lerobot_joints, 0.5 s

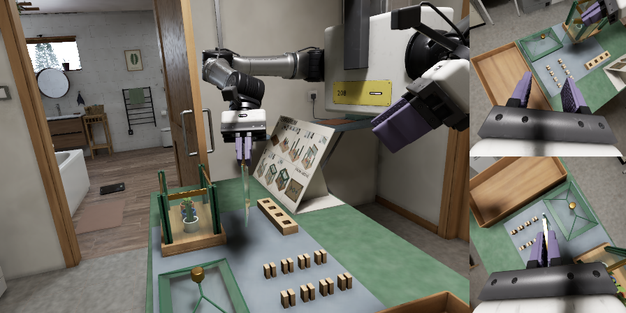R joints 95 14 -104 97 -111 43 38, 551 104 284, 37 53 -77, 83 -55 2, 5. L joints -14 121 -6 116 -9 23 -77, 475 374 362, 50 -59 -64, -77 -64 -1, 53. Torso joints 420. Camera 827 622 450, -43 -87 -26, -88 46 -9
{"right_j1.pos": 95.5, "right_j2.pos": 14.3, "right_j3.pos": -103.6, "right_j4.pos": 96.8, "right_j5.pos": -110.5, "right_j6.pos": 43.1, "right_j7.pos": 37.6, "right_grip.pos": 6, "left_j1.pos": -14.2, "left_j2.pos": 120.6, "left_j3.pos": -6.3, "left_j4.pos": 116.4, "left_j5.pos": -8.8, "left_j6.pos": 23.4, "left_j7.pos": -77.5, "left_grip.pos": 56, "t1.pos": 420.3}

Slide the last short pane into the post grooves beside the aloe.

{"right_j1.pos": 101.5, "right_j2.pos": 26.0, "right_j3.pos": -102.4, "right_j4.pos": 107.7, "right_j5.pos": -116.4, "right_j6.pos": 55.3, "right_j7.pos": 58.7, "right_grip.pos": 0, "left_j1.pos": -14.3, "left_j2.pos": 120.7, "left_j3.pos": -6.2, "left_j4.pos": 116.4, "left_j5.pos": -8.8, "left_j6.pos": 23.4, "left_j7.pos": -77.4, "left_grip.pos": 56, "t1.pos": 420.4}
